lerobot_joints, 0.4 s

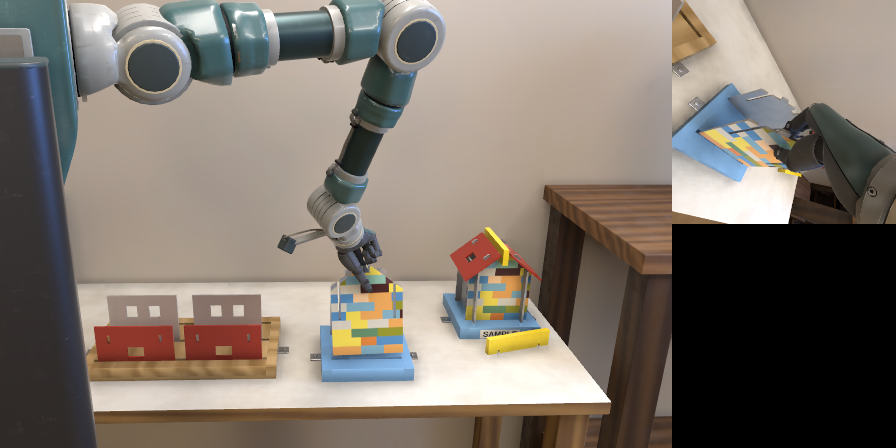R joints 13 99 -81 111 -11 -45 105, 250 -564 187, -15 -41 -90, 94 -33 0, 0, tips 16 38 124, 25 51 126, 9 51 125, -10 41 57, -21 40 52. Torso joints 891. Base. Camera -722 -89 673, 87 -37 -32, -38 -92 1
{"j1.pos": 13.4, "j2.pos": 98.9, "j3.pos": -81.0, "j4.pos": 110.9, "j5.pos": -10.7, "j6.pos": -45.3, "j7.pos": 105.1, "grip.pos": 0, "thumb_x.pos": 15.8, "thumb_y.pos": 38.2, "thumb_z.pos": 123.9, "index_x.pos": 24.9, "index_y.pos": 51.0, "index_z.pos": 125.8, "middle_x.pos": 8.7, "middle_y.pos": 51.3, "middle_z.pos": 125.4, "ring_x.pos": -9.9, "ring_y.pos": 41.1, "ring_z.pos": 57.2, "little_x.pos": -21.5, "little_y.pos": 40.1, "little_z.pos": 52.4, "t1.pos": 891.4, "forward.pos": 0.0, "left.pos": 0.0, "turn_left.pos": 0.0}

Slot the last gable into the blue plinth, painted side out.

{"j1.pos": 13.4, "j2.pos": 98.6, "j3.pos": -80.7, "j4.pos": 110.9, "j5.pos": -10.6, "j6.pos": -45.6, "j7.pos": 104.2, "grip.pos": 0, "thumb_x.pos": 18.4, "thumb_y.pos": 66.4, "thumb_z.pos": 111.0, "index_x.pos": 20.3, "index_y.pos": 38.4, "index_z.pos": 120.3, "middle_x.pos": 4.5, "middle_y.pos": 38.8, "middle_z.pos": 118.3, "ring_x.pos": -10.1, "ring_y.pos": 41.6, "ring_z.pos": 57.2, "little_x.pos": -21.1, "little_y.pos": 40.2, "little_z.pos": 52.5, "t1.pos": 891.5, "forward.pos": 0.0, "left.pos": -0.1, "turn_left.pos": 0.0}
